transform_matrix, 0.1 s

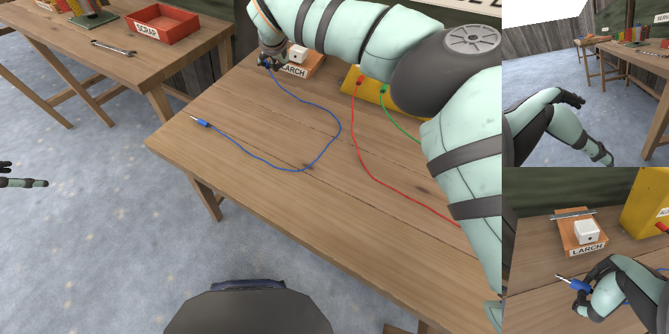R 778 -65 57, 45 43 -78, 22 -90 -37, 4, tips 14 27 90, 15 48 92, 6 38 53. L 427 431 51, 54 -21 -81, -39 -92 -3, 81, tips 13 10 103, 18 -89 104, 3 -89 105. Base. Camera 249 -1 357, 52 -3 -85, -3 -100 1
right matrix: 0.867 0.217 0.449 0.778 0.003 -0.903 0.430 -0.065 0.499 -0.371 -0.783 0.057; gripper: 0.004; thumb: 0.014 0.027 0.090; index: 0.015 0.048 0.092; middle: 0.006 0.038 0.053
left matrix: 0.743 -0.393 0.542 0.427 -0.334 -0.919 -0.210 0.431 0.580 -0.025 -0.814 0.051; gripper: 0.081; thumb: 0.013 0.010 0.103; index: 0.018 -0.089 0.104; middle: 0.003 -0.089 0.105
base: 0.000 0.000 0.000

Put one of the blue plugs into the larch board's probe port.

right matrix: 0.865 0.092 0.493 0.776 -0.149 -0.892 0.428 -0.073 0.479 -0.443 -0.758 0.058; gripper: 0.000; thumb: 0.016 0.036 0.086; index: 0.017 0.039 0.086; middle: 0.006 0.037 0.054
left matrix: 0.743 -0.393 0.542 0.427 -0.334 -0.919 -0.209 0.431 0.580 -0.025 -0.814 0.051
